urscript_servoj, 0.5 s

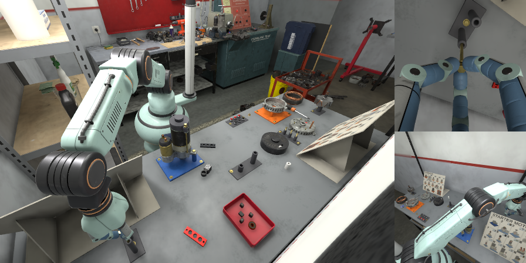R joints 35 49 51 3 76 -126, 537 -376 167, 0 0 -100, -1 100 0, 6, tips 0 -10 146, 11 6 146, -9 6 146. Torso joints 308. Base. Camera 802 -302 658, -64 41 -65, 55 84 -1
servoj([0.6125, 0.8562, 0.8924, 0.0548, 1.3193, -2.2073])
rq_move(245)
set_thumb([0.000, -0.010, 0.146])
set_index([0.011, 0.006, 0.146])
set_middle([-0.009, 0.006, 0.146])
set_torso([0.308])
set_base([0.000, 0.000, 0.0000])

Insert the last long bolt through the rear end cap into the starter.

servoj([0.6141, 0.8457, 0.8529, 0.0542, 1.3690, -2.2059])
rq_move(255)
set_thumb([0.000, -0.002, 0.142])
set_index([0.001, 0.001, 0.140])
set_middle([0.001, 0.000, 0.140])
